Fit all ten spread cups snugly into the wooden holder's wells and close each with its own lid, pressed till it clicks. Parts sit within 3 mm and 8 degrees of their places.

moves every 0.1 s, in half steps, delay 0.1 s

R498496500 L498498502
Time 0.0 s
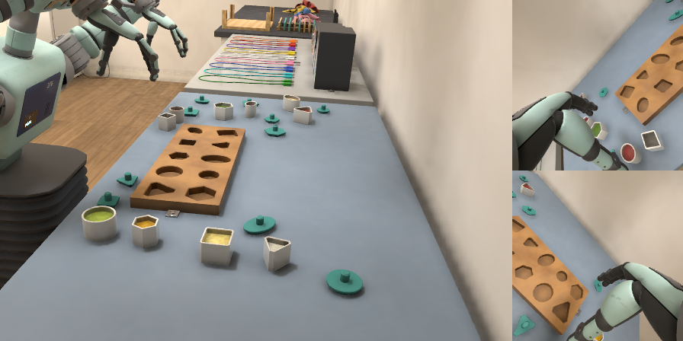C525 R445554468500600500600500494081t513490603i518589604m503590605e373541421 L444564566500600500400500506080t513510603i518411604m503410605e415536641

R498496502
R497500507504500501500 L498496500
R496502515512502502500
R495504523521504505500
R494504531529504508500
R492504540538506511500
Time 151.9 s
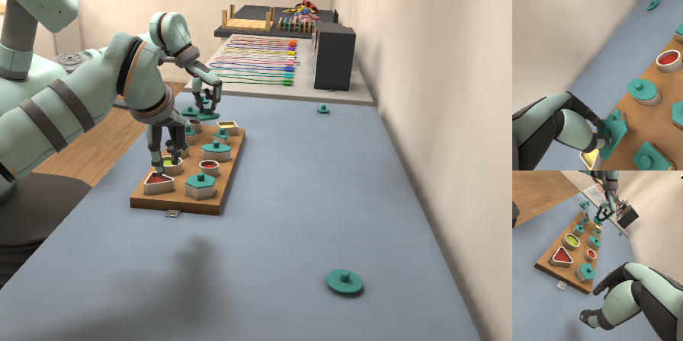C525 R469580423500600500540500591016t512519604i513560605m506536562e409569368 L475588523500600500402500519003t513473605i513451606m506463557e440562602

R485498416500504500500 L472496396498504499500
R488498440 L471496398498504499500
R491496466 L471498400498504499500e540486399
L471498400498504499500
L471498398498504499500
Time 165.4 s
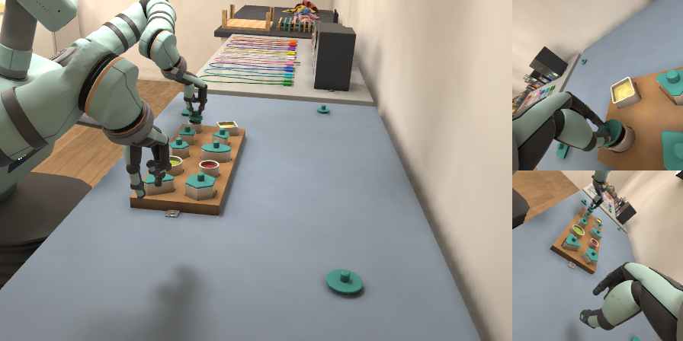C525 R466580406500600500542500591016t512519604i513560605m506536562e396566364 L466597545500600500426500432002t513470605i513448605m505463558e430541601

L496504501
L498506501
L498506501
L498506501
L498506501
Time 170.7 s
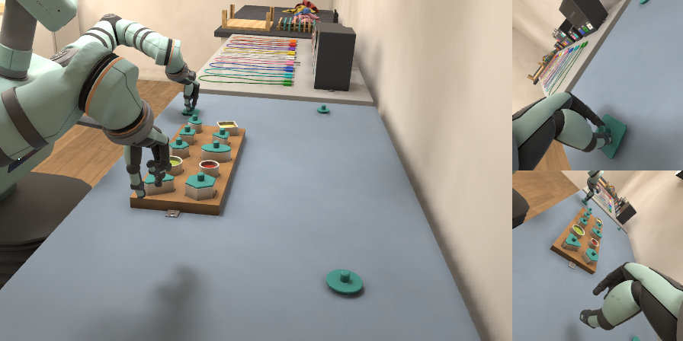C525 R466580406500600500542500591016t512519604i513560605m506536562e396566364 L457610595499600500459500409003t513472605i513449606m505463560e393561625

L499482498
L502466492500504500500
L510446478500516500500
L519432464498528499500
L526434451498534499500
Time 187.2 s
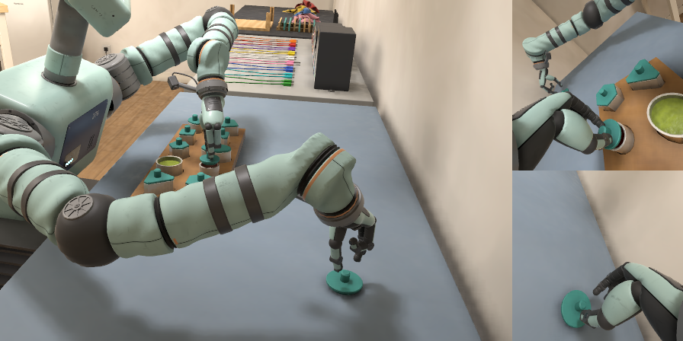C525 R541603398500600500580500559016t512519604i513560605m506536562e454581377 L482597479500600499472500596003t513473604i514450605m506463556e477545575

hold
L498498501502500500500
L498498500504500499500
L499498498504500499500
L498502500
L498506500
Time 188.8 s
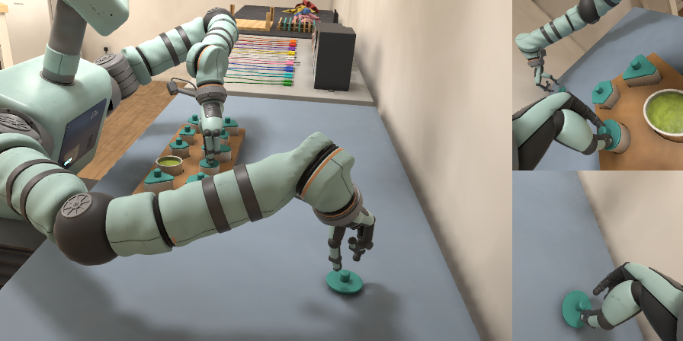C525 R541603398500600500580500559016t512519604i513560605m506536562e455581377 L482600479500600502472498596004t513473604i513451605m506463556e478546573

hold
hold
hold
Lt499495499i500504499
R498500501 Lt500496499i501503499
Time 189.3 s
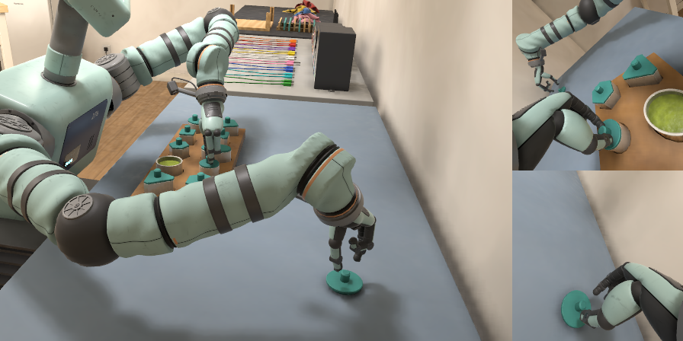C525 R541603398500600500580500559016t512519604i513560605m506536562e454581377 L482600479500600502472498596004t513473605i513451605m506463556e478546574

R498510501 Lt500498500i500501500
R499522504t500502500i500498500 L500498502502500500500t500501500i500499500
R499526504t500505500i500495500 Lt500501500
R498524501 Lt500502500i500498500
R498512501t500505500i500495500 Lt500503500i499497500
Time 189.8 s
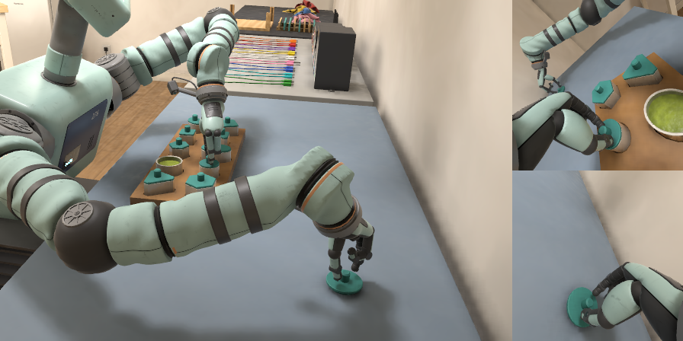C525 R542609398500600500580500559011t512523605i513556605m506536562e454584376 L482600479500600503472497596006t513475605i513450605m506463556e478546573

R497502503t500504500i500495500 Lt500505500i499493500m500500501
Rt500504500i500495500 Lt500505500i499490501m500501503
Rt500504500i500495500 Li500489501
Rt500505500i500495500 Li500491500m500501503
Rt500502499i500498499 Li500492500m500500502
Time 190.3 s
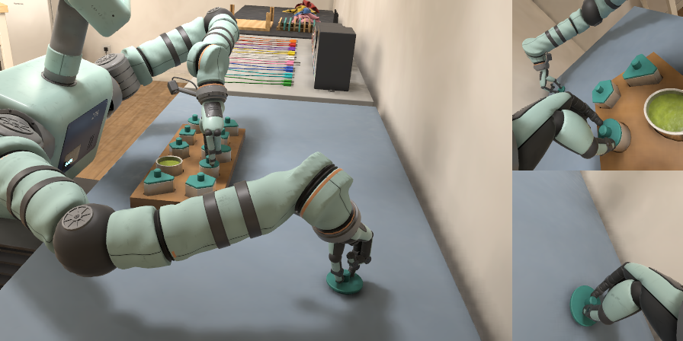C525 R542610398500600500580500559004t512527605i513551606m506536562e454584376 L482599479500600503472497596015t513480605i513441605m506464559e478546573

Rt501504498i501495498m500500498 Li500499500m500499503
Rm500500497 Li500503500
R498496501t501506499i501494499
Rm500500497
hold
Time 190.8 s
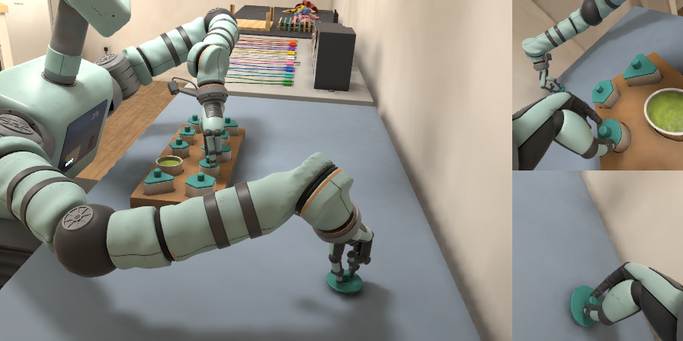C525 R542610398500600500580500559003t513527604i513550606m506536559e454584376 L482600479500600503472497596017t513481605i513439605m506463562e478546573

R497496503 Li500501500
hold
hold
R498480501 L498490501
R497462503 L498482501
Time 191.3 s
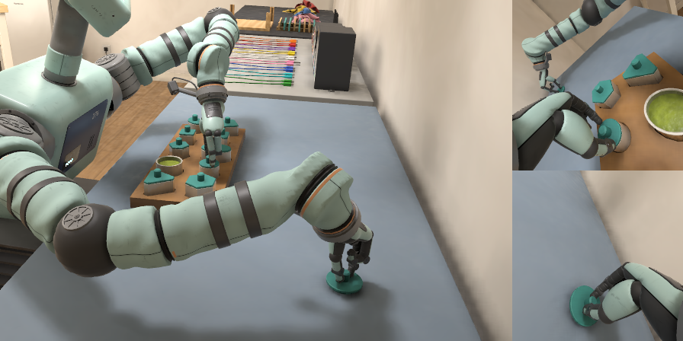C525 R542608398500600500580500559003t513527605i513550606m506536558e454583377 L482599479500600503472497596016t513481605i513440605m506463562e478545573

R495444505t500506498m500500499 L499474506
R487430511500496500500 L501470513
R468426531500486500500 L512468536
R448432551500476500500 L522466561498496500500
R434452568500470500500 L530466579
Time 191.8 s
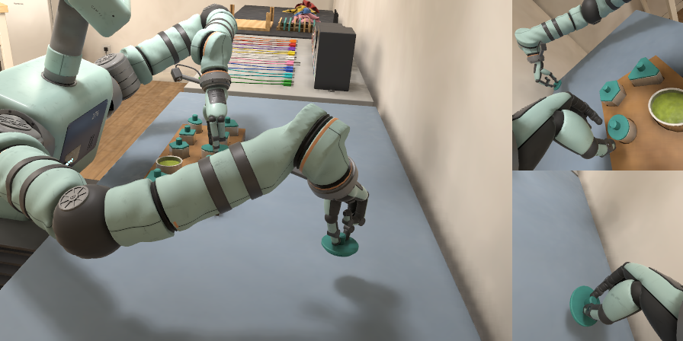C525 R537593403500600500576500565003t513528604i513550606m506537557e454577377 L484593484500600502472498596016t513481605i513440605m506463562e475544577

R426472576500468500500 L534468589500496500500
R423488578500468502500 L535468591500494500500
R421496577501468502500 L536466589
R421498579501468502500 L535468591500496500500
R421498577501468502500 L537470592500494500500
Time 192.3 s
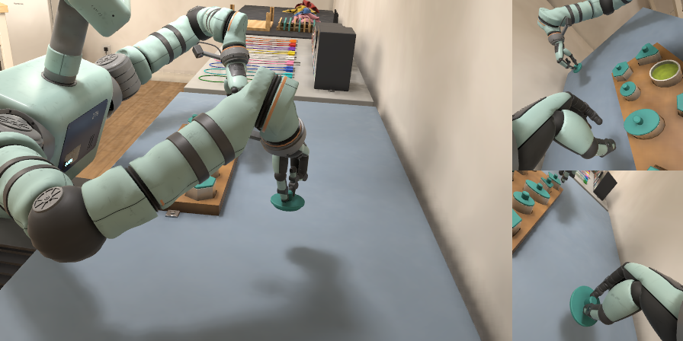C525 R517588423501600499554500584003t513528604i513550606m506537557e449576372 L494584508500600501468499595016t513481605i513440605m506463562e463548596

R423498580502466500500 L537476592500494500500e456506537
R423498580502466500500 L535484591500496498500
R421498579501468502500 L536492589500496498500
R421498577501468502500 L533498584500496500500
R423498578501466502500 L525498564500496500500
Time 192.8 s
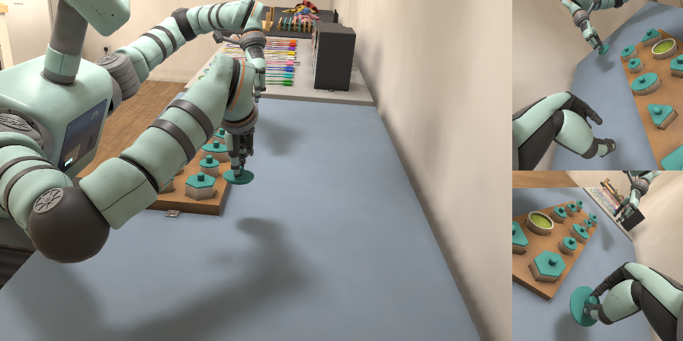C525 R496588445501600500526500597003t513528604i513550606m506537557e449576372 L505580533500600499463501593016t513481605i513440605m506463562e450551607

R421498577501466502500 L515496541
R421498577502468500500 L505496520
R421498577502468500500
R421498577501468502500
R421504577500468502500
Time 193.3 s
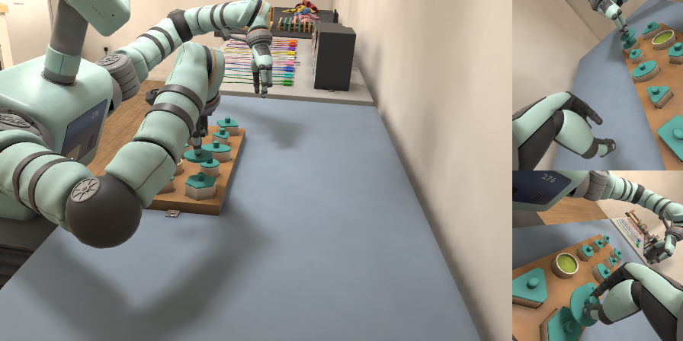C525 R474588468501600500493500600003t513528604i513550606m506537557e459576383 L508580541500600500462501593016t513481605i513440605m506463562e447553610

R429518571500468500500 L499498498500498500500
R440532559502472500500
R460532536501482502500
R480526516501492502500
R491514504502496500500
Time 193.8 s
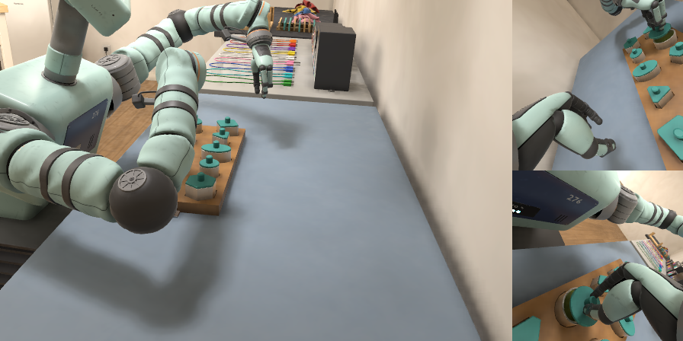C525 R461596481500600499473501596003t513528604i513550606m506537557e467580393 L508580541500600499461501592016t513481605i513440605m506463562e447553610

hold
L498496500
hold
hold
hold
R499498496 L497496497
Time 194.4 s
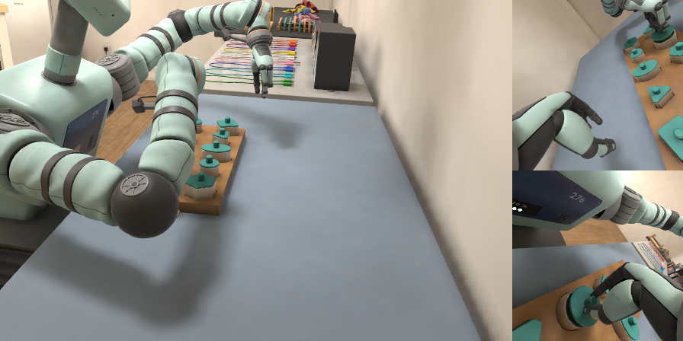C525 R461596481500600500472500596003t513528604i513550606m506537557e467581393 L508580541500600499461501592016t513481605i513440605m506463562e447553610

L495496495
hold
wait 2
R496498499
R496500501
R496502501
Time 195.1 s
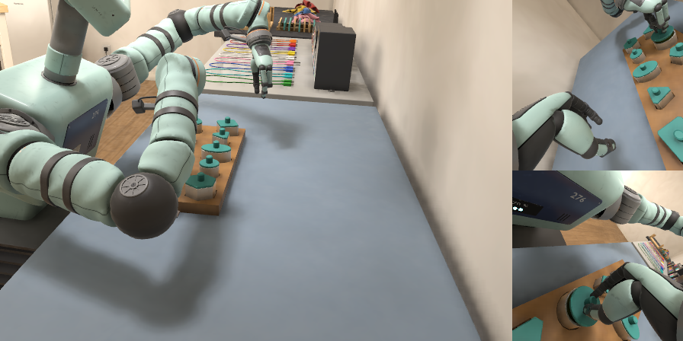C525 R461597481500600500472500596003t513528604i513550606m506537557e466581393 L508580541500600499461501592016t513481605i513440605m506463562e447552610

R496504499t501505499i501494498
R496506499
R498506500
R499506498
R499506498
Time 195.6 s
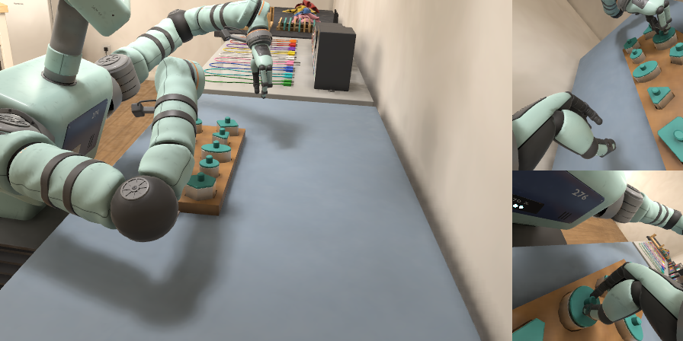C525 R460599481500600500472500596003t513527605i513550606m506537557e466582393 L508580541500600499461501592016t513481605i513440605m506463562e447553610

R498506500
R498510500
R498514500
R499516498
R499498498
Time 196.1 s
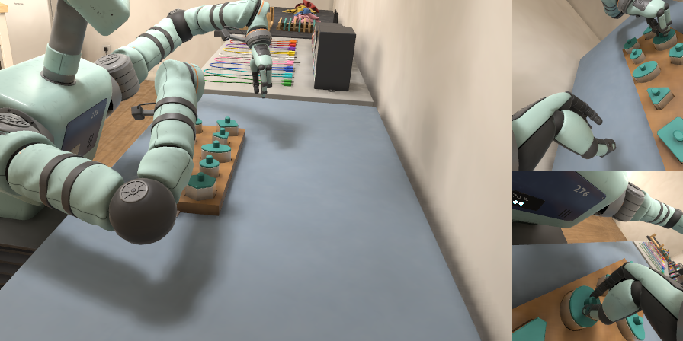C525 R460600481500600500472500596003t513527605i513549605m506536557e466583393 L507580541500600499461501592016t513481605i513440605m506463562e447552610

hold
hold
hold
hold
hold
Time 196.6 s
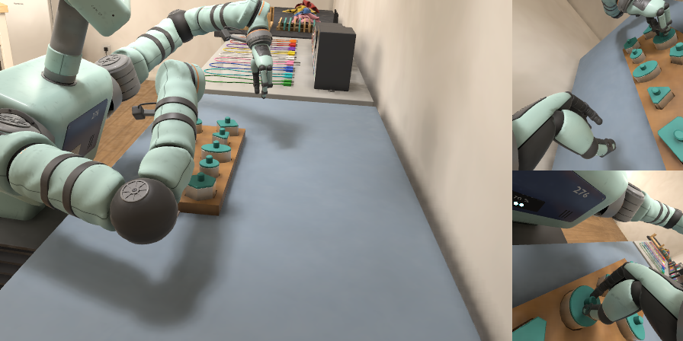C525 R460600481500600500472500596003t513527605i513549605m506537557e466583393 L508580541500600499461501592016t513481605i513440605m506463562e447553610

Rt500505499i500496499 Lt500502500i500498500
R498496500t500502500i500498500 Lt500508500i500492500
Rt500499500i500501500 Lt500513500i500487500
R498496500t500499500i500501500 Lt500514500i500487500
R496486499t500498500i500502500 Li500491500
R499472496500502500500t500501500i500499500
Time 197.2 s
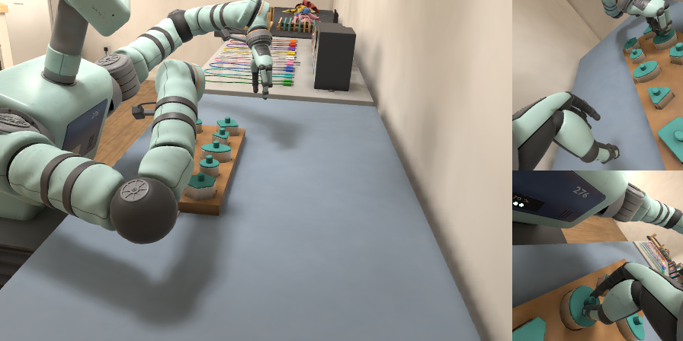C525 R460599481500600500472500596005t513525605i513550606m506536557e466583393 L508580541500600499461501592033t513492605i513429605m506463562e447553610

R506456485500506500500t500499500i500502500
R512444470500512500500t500494500i500508500m500500502
R524440446500518500500t500488500i500514500m500499503
R535440424500522500500t500484500i499517500
R539442415500524500500t500482499i499518499m500500503
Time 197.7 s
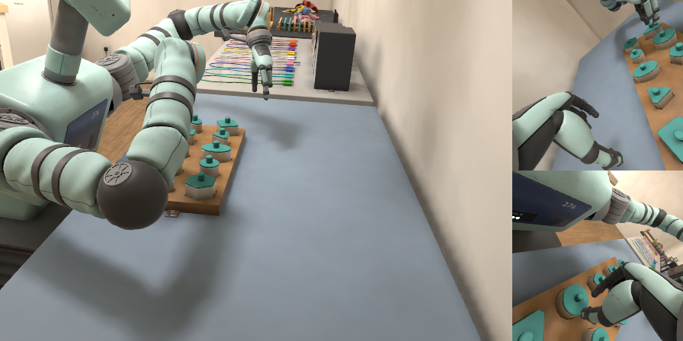C525 R465586473500600500483500599018t513518605i513560606m506536559e460572383 L508580541500600499461501592040t513497605i513425605m506463562e447552610

R542442413500526500500t500488499
R541440415500526500500m500501502
R541442415500526500500
R542454413498526500500
R542466413498524500500
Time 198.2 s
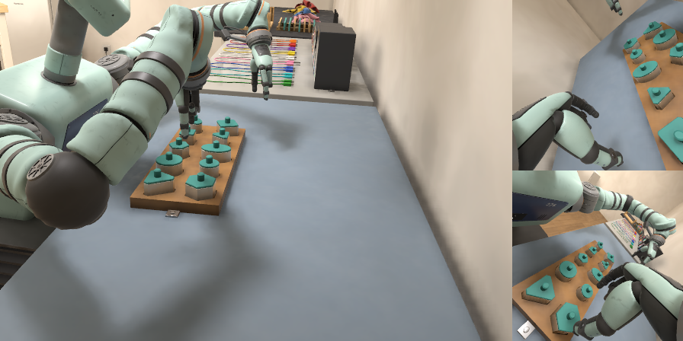C525 R476572452500600501505499600040t513504604i512575605m506536562e448565373 L508580540500600499461501592040t513497605i513425605m506463562e447553610

R543480416498524500500
R540494421498526500500
R529498439498522500500
R518498459499514498500
R509498480
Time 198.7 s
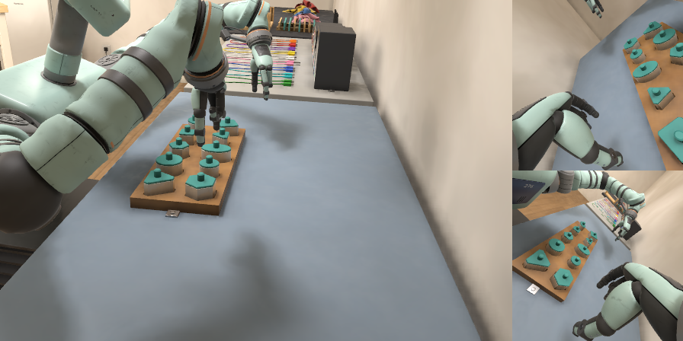C525 R486568431500600501527500596040t513503604i512576605m506537562e438563366 L508580540500600500461501592040t513497605i513425605m506463562e447553610

R501498494500502500500
hold
hold
hold
hold
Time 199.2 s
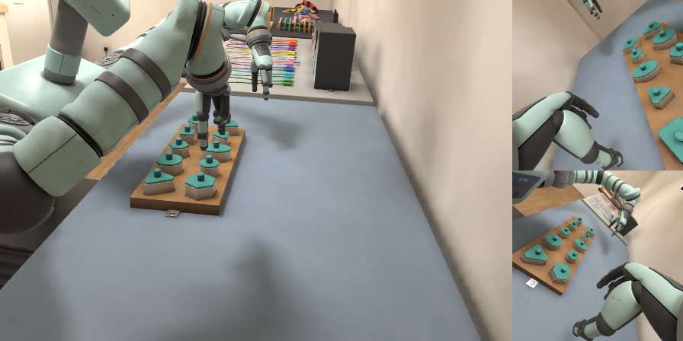C525 R488568428500600500530500596040t513503604i512576605m506537562e436563366 L508580540500600500461500592040t513497605i513425605m506463562e447553610

R498498501
hold
R498498501
hold
hold
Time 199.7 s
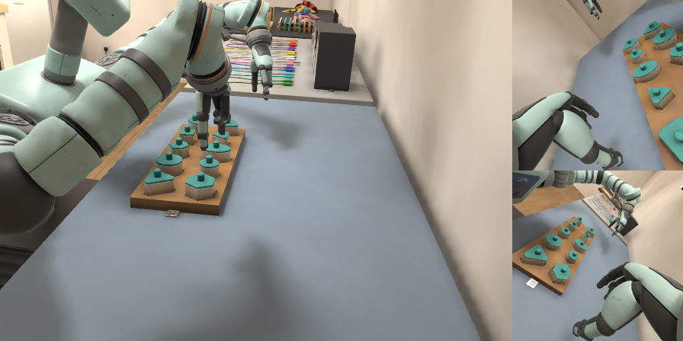C525 R488568428500600500530500596040t513503604i512576605m506537562e437563366 L508580540500600500461500592040t513497605i513425605m506463562e447552610

done
